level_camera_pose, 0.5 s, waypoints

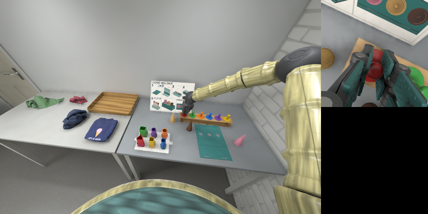R 218 668 693, 0 94 35, 100 0 1, 16. Base. Camera 1569, 0 66 75, 100 0 0
R555667423500594535600500501016 B500500500

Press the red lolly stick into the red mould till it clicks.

R554663423500594535600500501000
